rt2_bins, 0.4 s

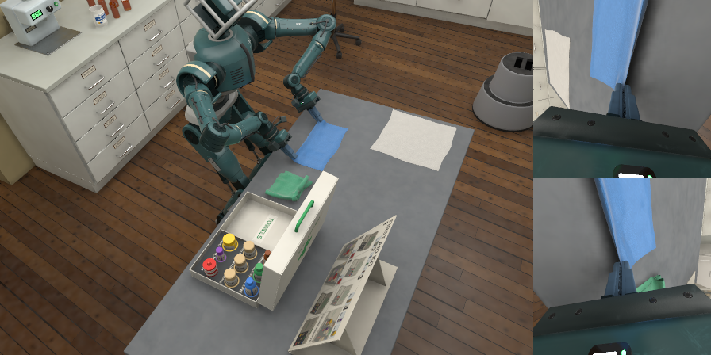R 423 -156 24, 67 8 -74, 74 -2 67, 2. L 424 95 25, 68 -9 -73, -73 0 -68, 2. Base. Camera 1055 -1300 1343, -38 56 -74, 87 49 -8

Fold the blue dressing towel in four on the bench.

0 127 128 136 128 134 128 205 126 128 136 128 134 128 206 128 128 128
